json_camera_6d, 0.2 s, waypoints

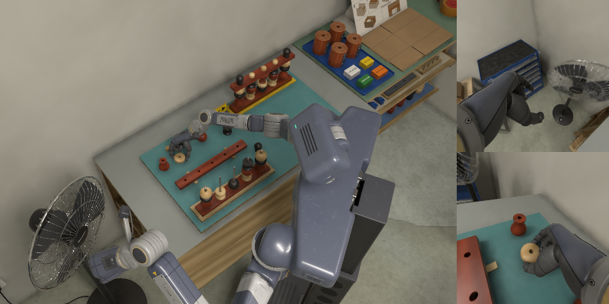R -212 22 1953, -9 85 52, -98 -17 11, 28, tips 15 16 124, 15 76 125, 6 43 71, -10 40 63, -21 40 57. L -325 286 1206, -16 21 96, 92 -32 23, 37, tips 15 -11 124, 15 -83 126, 6 -43 74, -10 -40 66, -21 -39 59. Base. Camera 1650, 1 -57 -82
{"right": {"position": [-0.212, 0.022, 1.953], "rotation": [-0.177, 0.499, -0.848, -0.980, -0.167, 0.107], "gripper": 0.028, "thumb": [0.015, 0.016, 0.124], "index": [0.015, 0.076, 0.125], "middle": [0.006, 0.043, 0.071], "ring": [-0.010, 0.040, 0.063], "little": [-0.021, 0.040, 0.057]}, "left": {"position": [-0.325, 0.286, 1.206], "rotation": [-0.359, -0.922, 0.143, 0.919, -0.322, 0.228], "gripper": 0.037, "thumb": [0.015, -0.011, 0.124], "index": [0.015, -0.083, 0.126], "middle": [0.006, -0.043, 0.074], "ring": [-0.010, -0.040, 0.066], "little": [-0.021, -0.039, 0.059]}, "base": [0.000, 0.000, 0.000]}

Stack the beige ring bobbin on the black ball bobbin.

{"right": {"position": [-0.177, 0.013, 1.899], "rotation": [-0.014, 0.516, -0.856, -1.000, -0.019, 0.004], "gripper": 0.014, "thumb": [0.016, 0.030, 0.122], "index": [0.017, 0.062, 0.123], "middle": [0.006, 0.043, 0.067], "ring": [-0.010, 0.040, 0.060], "little": [-0.021, 0.040, 0.055]}, "left": {"position": [-0.325, 0.287, 1.206], "rotation": [-0.359, -0.922, 0.143, 0.919, -0.322, 0.228], "gripper": 0.038, "thumb": [0.015, -0.010, 0.124], "index": [0.015, -0.083, 0.126], "middle": [0.006, -0.043, 0.074], "ring": [-0.010, -0.041, 0.066], "little": [-0.021, -0.039, 0.059]}, "base": [0.000, 0.000, 0.000]}
